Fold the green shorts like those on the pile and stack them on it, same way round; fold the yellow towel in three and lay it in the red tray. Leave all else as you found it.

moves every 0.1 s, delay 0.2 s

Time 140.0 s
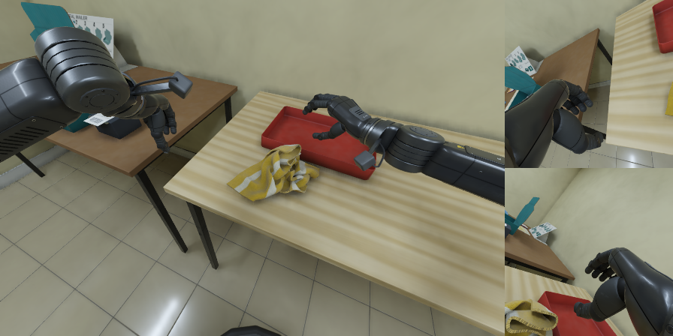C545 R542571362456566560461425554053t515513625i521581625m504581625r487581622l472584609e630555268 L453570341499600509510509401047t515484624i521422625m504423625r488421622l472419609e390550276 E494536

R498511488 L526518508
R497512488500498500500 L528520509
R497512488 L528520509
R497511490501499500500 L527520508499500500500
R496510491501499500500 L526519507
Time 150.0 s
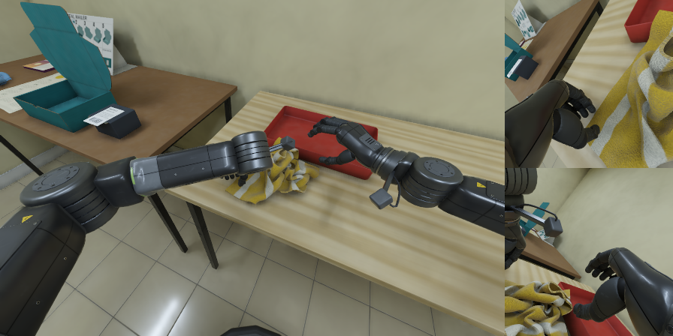C545 R545579347453566559459425552057t515511625i521583625m504583625r487584622l472586609e635559254 L491608345498600504549504413022t515472624i521435626m504435625r488435622l472433609e429567297 E494536

R515489485 L499498496499487500500t501506500i500494500m500494500r500494500l500494500e511485503
R515489486 L499498496499488500500t500504500e511488503
R513489487 L498498496500489500500t500506500i500495500m500495500r500495500l500495500e509490502
R510491490i500501500 L498500496500492500500e507493501
R507493493 L499498497500494499500i500497500m500497500r500497500l500497500e505492501
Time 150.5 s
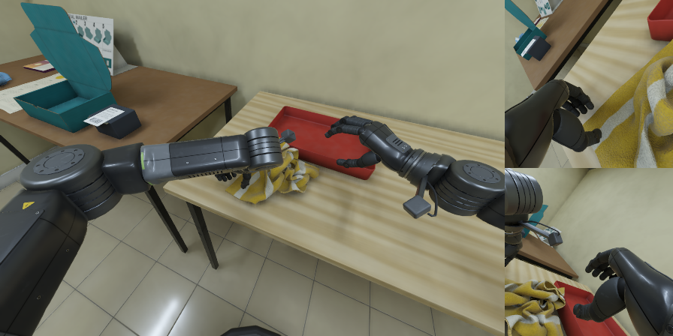C545 R553573340454566559459425552058t515510625i521583625m504584625r487585622l473587609e638555242 L491608343498600502567503426038t515479624i521427625m504427625r487426622l472424610e434560298 E494536

R503496495
R501498497
hold
hold
hold
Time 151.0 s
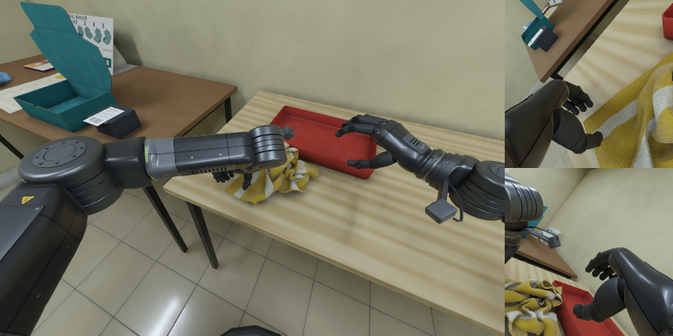C545 R557571337453566559459425552059t515510625i522584625m504584625r487585622l473587609e639552237 L491608342499600502574502432046t515483624i521423625m504423625r487422622l472420610e436557299 E494536

L499500499e502496500
L498502499499499500500e501494500
L496503498e500494500
L495505498e498496500
L495506498500499499500e498499500
L497506498
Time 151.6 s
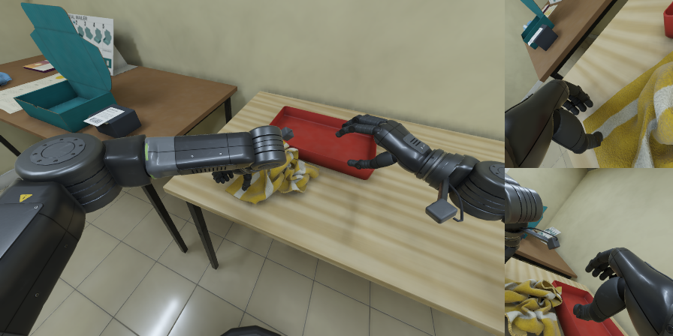C545 R557571337453566559459425552059t515510625i522584625m504584625r487585622l473587609e639552237 L491609342499600501574502433046t515483624i521423625m504423625r487422622l472420610e435555299 E494536

L498506498
L499505499
L499504499
L499503499
L499503499
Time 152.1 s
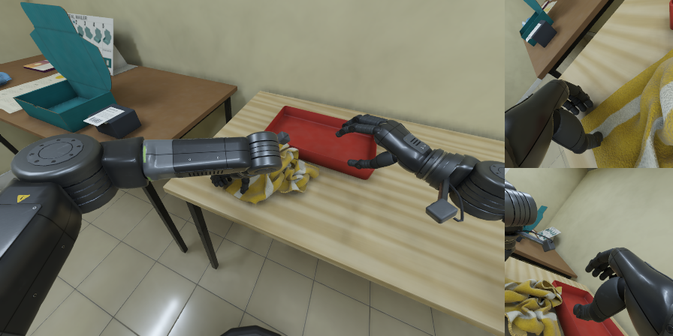C545 R557571337453566559459425552059t515510625i522584625m504584625r487585622l473587609e639552237 L489612342500600501575501434046t515483624i521423625m504423625r487422622l472420610e434556299 E494536

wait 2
Lt500498500i500502500m500502500r500502500l500501500
Lt501493500i500504500r500506500l500506500
Lt500498500i500502500r500502500l500501500
Lt501494500i500503500m500502500r500505500l500505500
Lt502479496i500510498m500506499r500504500l500504500
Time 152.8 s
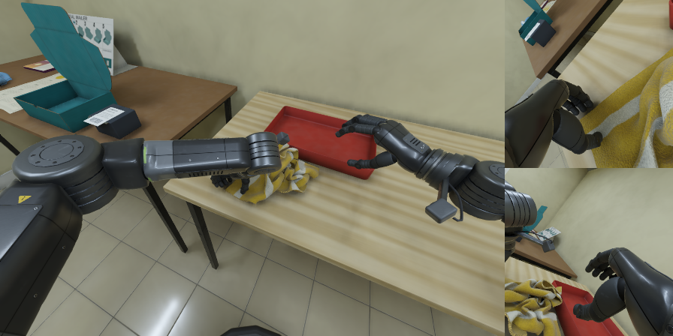C545 R557571337453566559459425552059t515510625i522584625m504584625r487585622l473587609e639552237 L490612342500600501575500434044t515483624i521424625m504424625r487424622l472422610e434556299 E494536

Lt501497500i500501500m500501500r500502500l500502500
Lt501486497i500507499m500504499r500504500l500504500
Lt501487497i500509499m500506499r500505500l500505500
Li500510498
Lt501492499r500504500l500505500
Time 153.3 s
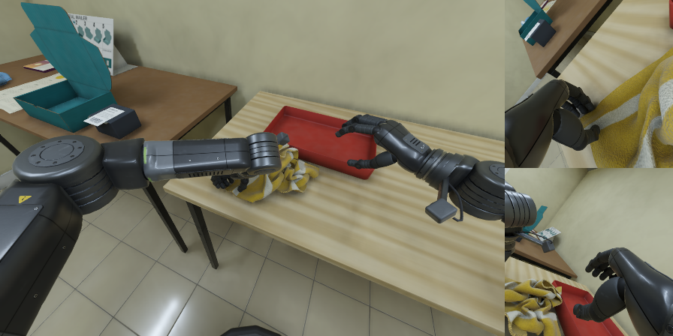C545 R557571337453566559459425552059t515510625i522584625m504584625r487585622l473587609e639552237 L489613342500600501575500434029t515472623i521430625m504427625r487429622l472427610e434556299 E494536

Lt500500501i500502500m500503500r500505500l500505500
Lt500502501i500501500m500502500r500503500l500503500
Lt499507502i500497501m500500501r500499500l500499500
Lt499510503i500496501r500496500l500496500
Lt499511504i500495502
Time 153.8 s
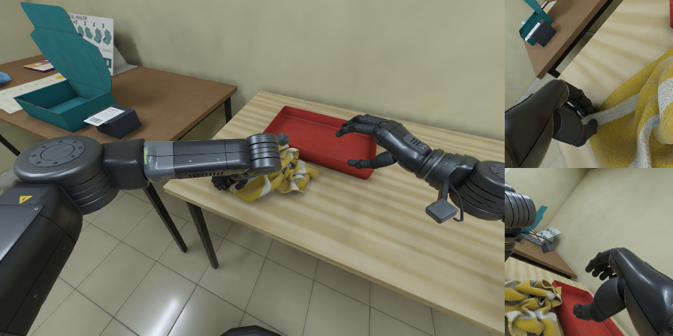C545 R557571337453566559459425552059t515510625i522584625m504584625r487585622l473587609e639552237 L489613342500600501575501434011t516462621i521438624m504434624r487437622l472435610e434556299 E494536

Lt499504502i500499501r500502500l500502500
Lt501491498i500507499m500504499r500505500l500505500
L500502498499500500500t502480493i500514496m500507498r500506500l500506500
Lt502484494i500510496
Lt502482493i499510496m501507498r500503500l500503500
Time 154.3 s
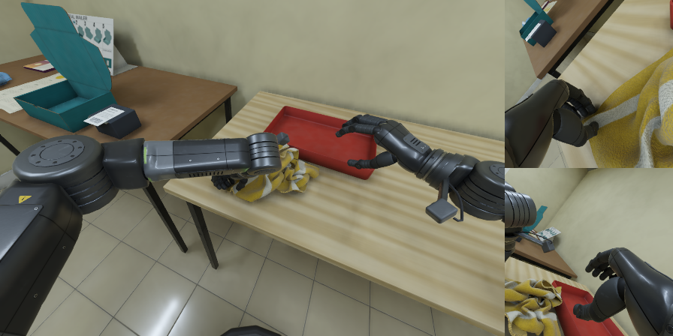C545 R557571337453566559459425552059t515510625i522584625m504584625r487585622l473587609e639552237 L489612342500600501575501434015t516465623i521436625m504434625r487436622l472434610e434556299 E494536

Lt501486494i499508497
Lt502477488i499514495m501508497
Lt503473485i500517494m500508497r500501500l500501500
Lt503471483i500519493m500508497r500502500l500501500
Ll500502500
